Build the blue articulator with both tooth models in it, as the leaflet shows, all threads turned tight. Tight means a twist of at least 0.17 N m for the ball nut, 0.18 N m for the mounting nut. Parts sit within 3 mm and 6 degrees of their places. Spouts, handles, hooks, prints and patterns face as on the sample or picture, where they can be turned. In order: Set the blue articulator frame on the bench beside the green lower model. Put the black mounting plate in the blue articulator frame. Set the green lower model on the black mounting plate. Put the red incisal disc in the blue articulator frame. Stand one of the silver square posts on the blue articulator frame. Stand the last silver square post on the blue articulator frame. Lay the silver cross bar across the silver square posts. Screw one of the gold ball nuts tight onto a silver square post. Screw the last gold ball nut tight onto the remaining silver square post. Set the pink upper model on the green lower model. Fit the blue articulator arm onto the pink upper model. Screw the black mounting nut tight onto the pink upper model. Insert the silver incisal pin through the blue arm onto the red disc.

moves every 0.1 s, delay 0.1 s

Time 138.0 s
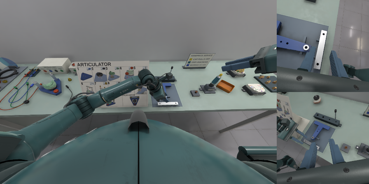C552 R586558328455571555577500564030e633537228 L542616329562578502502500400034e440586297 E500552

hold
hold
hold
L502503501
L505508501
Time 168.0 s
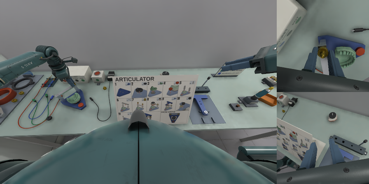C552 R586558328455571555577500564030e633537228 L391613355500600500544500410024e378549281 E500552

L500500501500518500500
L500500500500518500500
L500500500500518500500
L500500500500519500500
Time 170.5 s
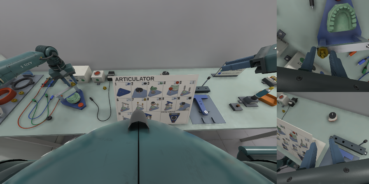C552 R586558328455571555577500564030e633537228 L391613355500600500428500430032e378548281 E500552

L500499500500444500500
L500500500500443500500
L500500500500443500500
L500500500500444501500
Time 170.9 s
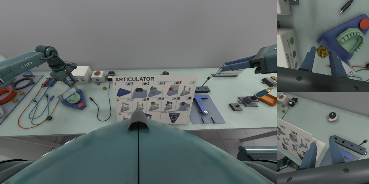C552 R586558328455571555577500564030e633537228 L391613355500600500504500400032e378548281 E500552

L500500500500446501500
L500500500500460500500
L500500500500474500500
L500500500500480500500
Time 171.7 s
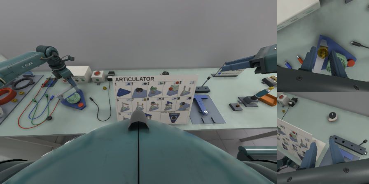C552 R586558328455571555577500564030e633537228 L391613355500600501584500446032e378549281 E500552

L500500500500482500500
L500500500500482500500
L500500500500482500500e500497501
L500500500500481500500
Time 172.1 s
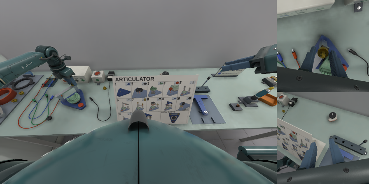C552 R586558328455571555577500564030e633537228 L391613355500600500596500471032e378549281 E500552

L500500501500479500500
L500500500500466500500
L500500500500452500500
L500500500500446500500
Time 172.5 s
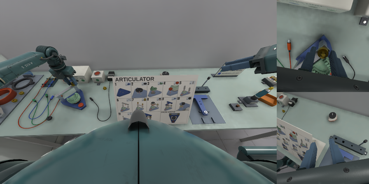C552 R586558328455571555577500564030e633537228 L391613355500600500599500515032e378549281 E500552

L500500500500444500500
L500500500500443501500
L500500500500443501500
L500500500500444500500
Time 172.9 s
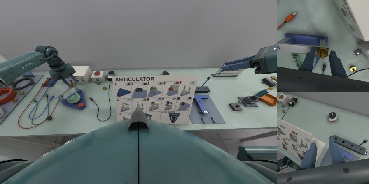C552 R586558328455571555577500564030e633537228 L391613355500600500556500583032e379550281 E500552

L500500500500444500500
L500500500500444500500e500498501
L500500500500443500500
L500500500500443500500
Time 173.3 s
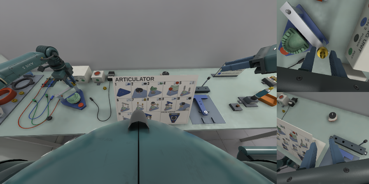C552 R586558328455571555577500564030e633537228 L391613355500600500476500597032e379550281 E500552

L500500499500447500500
L500500500500468500500
L500500500500488500500
L500500500
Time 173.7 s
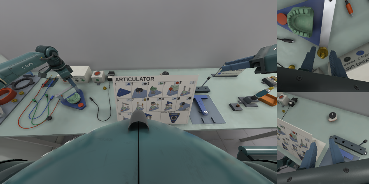C552 R586558328455571555577500564030e633537228 L391613355500600500425500566032e379550281 E500552

hold
L500500500500500500490
hold
hold
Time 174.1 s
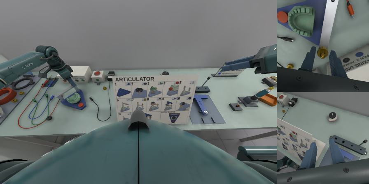C552 R586558328455571555577500564030e633537228 L391613355500600500424500565025e379550281 E500552

hold
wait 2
L500500500500523500500
L500500500500547500500
L500500500500556500500
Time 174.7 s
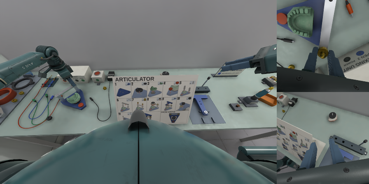C552 R586558328455571555577500564030e633537228 L391613355500600500442500581024e379550281 E500552

L500500500500556500500
L500500500500555500500
L500500500500557500500
L500500500500557500500
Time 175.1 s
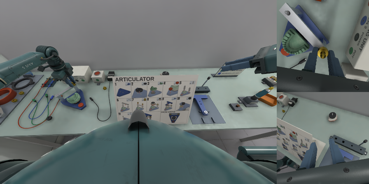C552 R586558328455571555577500564030e633537228 L391613355500600500520500598024e379550281 E500552

L500500500500557500500
L500500500500556500500
L500500500500556500500e499495500
L500500500500556500500
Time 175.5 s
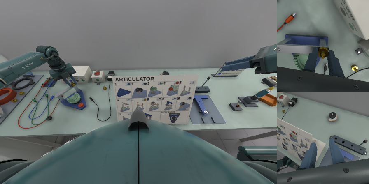C552 R586558328455571555577500564030e633537228 L391613355500600500587500550024e378549281 E500552

L500500500500556500500
L500500500499556500500
L500500500499557500500
L499500500500556500500
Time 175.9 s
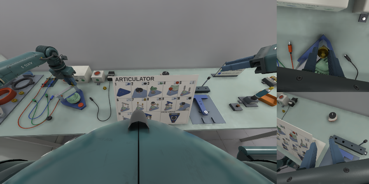C552 R586558328455571555577500564030e633537228 L391613355500600500595500469024e378549282 E500552

L499500500500554500500
L499500500500540500500
L500500500500527500500
L500500501500520500500
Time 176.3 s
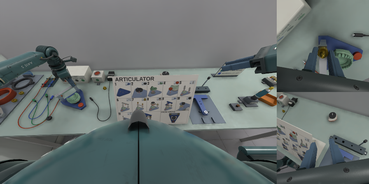C552 R586558328455571555577500564030e633537228 L391613355500600500554500416024e378548281 E500552

L500500501500518500500
L500500500500518500500
L500500500500519500500
L500500500500519500500
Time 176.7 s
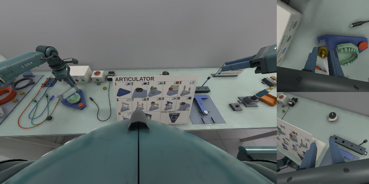C552 R586558328455571555577500564030e633537228 L391613355500600500529500404024e378548282 E500552

L500500500500519500500
L500500500500518500500
L500500500500518500500
L500500500500518500500
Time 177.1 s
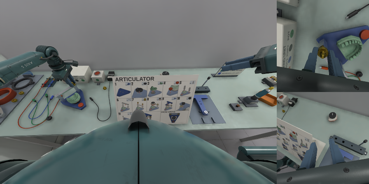C552 R586558328455571555577500564030e633537228 L391613355500600500501500400024e378548282 E500552

L500500500500521500500
L500500500500534500500
L500500500500548500500
L500500500500555500500
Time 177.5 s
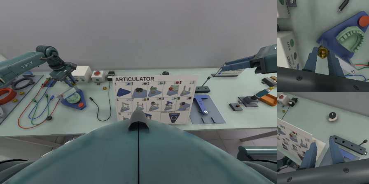C552 R586558328455571555577500564030e633537228 L391613355500600500459500409024e378548282 E500552

L500500500500556500500e499494499
L500500500500557500500
L499500500500552500500
L499500500500533500500
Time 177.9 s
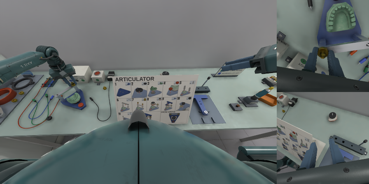C552 R586558328455571555577500564030e633537228 L391613355500600500405500469024e378547282 E500552

L500500500500512500508
hold
hold
hold
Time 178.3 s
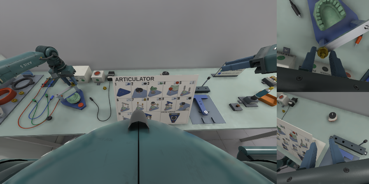C552 R586558328455571555577500564030e633537228 L391613355500600501401500488032e378547281 E500552

L500500500500497500500
L500500500500478500500
L500500500500458500500
L500501500500449500500
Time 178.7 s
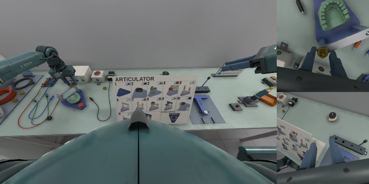C552 R586558328455571555577500564030e633537228 L391613355500600500410500457032e378547281 E500552

L500500500500447500500
L500500500500446500500
L500500501500446500500
L500500500500447500500
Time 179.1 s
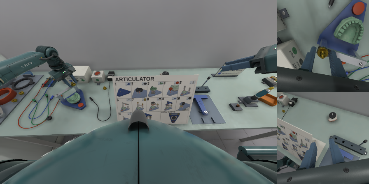C552 R586558328455571555577500564030e633537228 L391613355500600500467500406032e378548282 E500552

L500500500500447500500
L500500500500446501500
L500500500500447501500
L500500500500447500500
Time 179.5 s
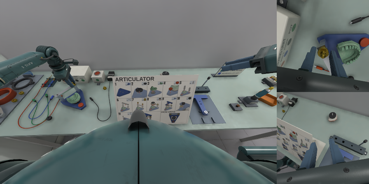C552 R586558328455571555577500564030e633537228 L391613355500600500544500410032e378549282 E500552

L500500500500449500500e500498500
L500500500500461500500
L500500500501474500500
L500500500500481500500
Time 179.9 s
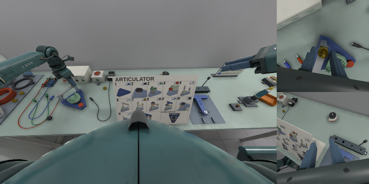C552 R586558328455571555577500564030e633537228 L391613355500600500587500450032e378549281 E500552

L500500500500483500500
L500500500500483500500
L500500500500480500500
L500500500500467500500
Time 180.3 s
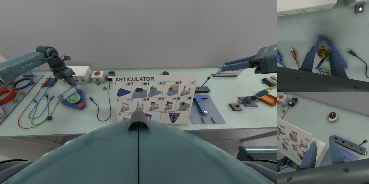C552 R586558328455571555577500564030e633537228 L390613355500600500597500477032e378549281 E500552

L500500500500455501500
L500500500500449501500
L501500500500447500500
L500500500500446500500
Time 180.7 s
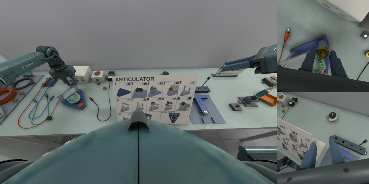C552 R586558328455571555577500564030e633537228 L391613355500600500588500547032e379550281 E500552

L500500500500447500500
L500500500500447500500
L500500500500447501500e500498501
L500500500500447501500
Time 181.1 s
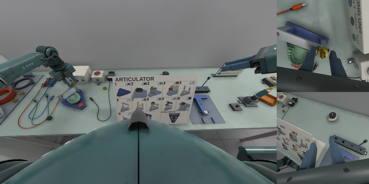C552 R586558328455571555577500564030e633537228 L391613355500600500528500596032e379550282 E500552

L500499500500447500500
L499500500500447500500
L499500500500450500500
L500501500500468500500
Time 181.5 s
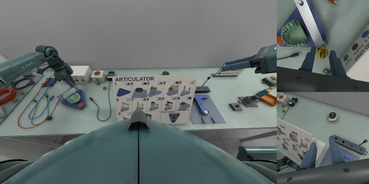C552 R586558328455571555577500564030e633537228 L390613355500600500453500588032e379550281 E500552

hold
hold
hold
L500499500500500500482
hold
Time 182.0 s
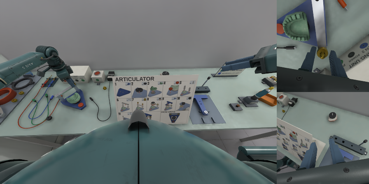C552 R586558328455571555577500564030e633537228 L390613355500600500444500583032e379550281 E500552

hold
L500500500
hold
hold
L500500500500523500500
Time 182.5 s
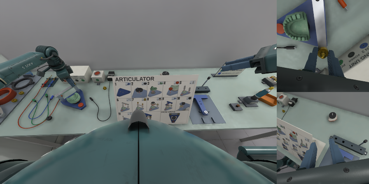C552 R586558328455571555577500564030e633537228 L390613355500600500444500583023e379550281 E500552

L500500500500546500500
L500500500500554500500
L500500500500555500500
L500500500500556500500
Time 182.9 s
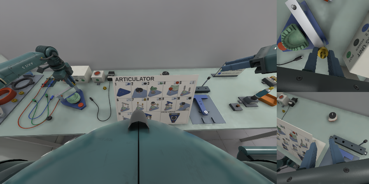C552 R586558328455571555577500564030e633537228 L391613355501600500504500600023e378550281 E500552

L500500500500556500500
L500500500500555500500
L500500500500556501500e500495502
L500500500500555501500
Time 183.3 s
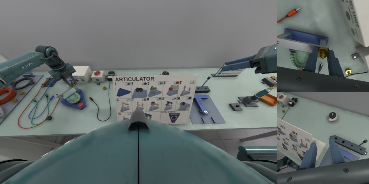C552 R586558328455571555577500564030e633537228 L391613355501600500576499564023e378549281 E500552

L499500500500556500500
L499500500500555500500
L499500500500555501500
L499500500500555501500
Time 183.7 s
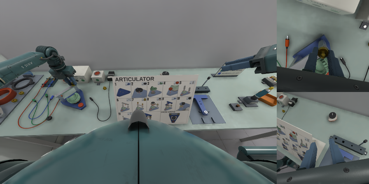C552 R586558328455571555577500564030e633537228 L391613355501600500599499488023e378549282 E500552

L499500500500556501500
L499500501501556501500
L499500501501556500500
L498500501501556500500
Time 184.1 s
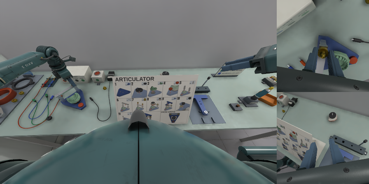C552 R586558328455571555577500564030e633537228 L391613355501600500558499419023e378549282 E500552

L499500501501556501500
L499500501501556501500
L499500502501555500500
L500500502501545500500
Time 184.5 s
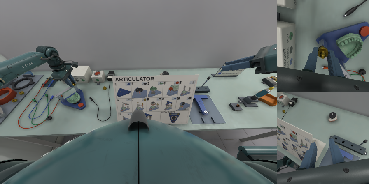C552 R586558328455571555577500564030e633537228 L391613355500600500479500402023e378549282 E500552

L500500501501533500500
L500502501500525500500
L500504501500520500500
L500507501500517500500
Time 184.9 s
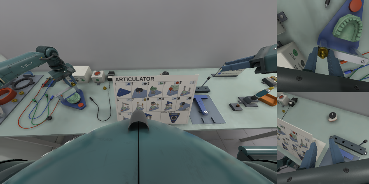C552 R586558328455571555577500564030e633537228 L390613355500600500437500422023e378549282 E500552

L500509501501513500500e500499501
L500509500500511500500
L500509500500510500500
L500509500500507500500
